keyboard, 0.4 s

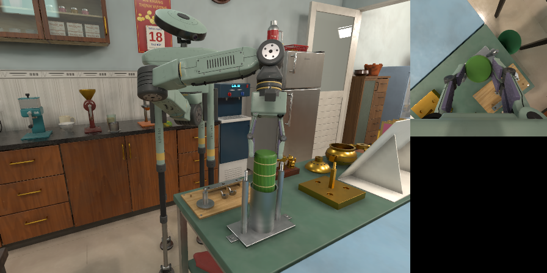R 152 183 533, -8 94 -32, -97 0 22, 55. Base. Camera 397, 0 26 97, 100 1 0

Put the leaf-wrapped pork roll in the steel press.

> f47 s1 x9
